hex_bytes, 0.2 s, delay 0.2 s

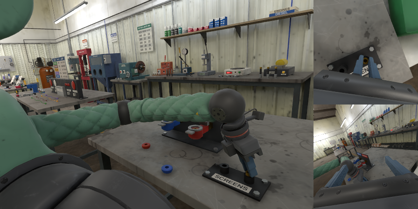R 347 58 330, -18 7 98, 98 11 17, 110. L 239 329 475, 34 94 4, 13 0 -99, 16. Camera 376, -2 24 97, 100 8 0

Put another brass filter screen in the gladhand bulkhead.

80080080080080080000084B7DF7238107FF7E0FFF
